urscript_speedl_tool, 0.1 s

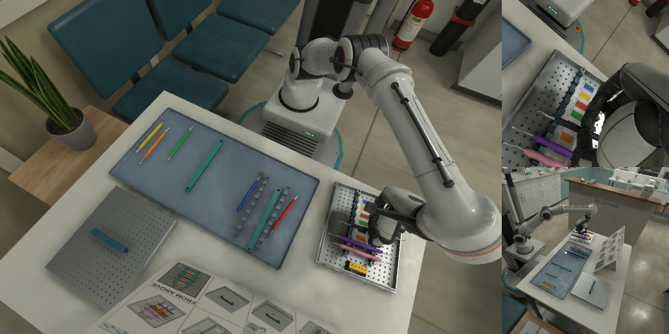R 329 641 161, -10 96 -25, 40 27 88, 0, tips 24 53 155, 27 78 156, 9 64 89, -14 61 79, -31 60 72. Base. Camera 682, 4 88 47, 100 -4 0

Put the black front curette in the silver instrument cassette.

speedl(in_tool([0.037, 0.024, 0.004, -0.02, 0.28, 0.01]), a=5)
rq_move(255)
set_thumb([0.000, 0.000, 0.000])
set_index([0.000, 0.000, 0.000])
set_middle([0.000, 0.000, 0.000])
set_ring([0.000, 0.000, 0.000])
set_little([0.000, 0.000, 0.000])
set_base([0.000, 0.000, 0.00])
